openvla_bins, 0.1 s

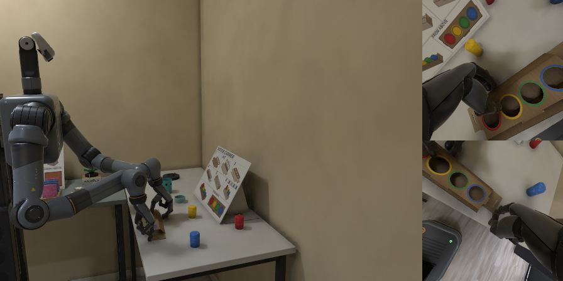R -290 360 1241, -49 87 3, 84 46 27, 0, tips 35 78 94, 29 109 121, 6 40 65, -13 37 59. L -238 335 1473, -35 93 8, -90 -32 -29, 39, tips 14 -17 124, 26 -72 125, 6 -72 124, -13 -40 66. Base. Camera 622, -1 -98 -18

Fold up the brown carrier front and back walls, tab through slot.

128 124 129 128 128 128 0 128 128 128 128 128 128 128 128 128 128 128 128 128 128 128 128 128 128 65 128 127 128 128 128 128 128 128 128 128 128 128 128 128 128
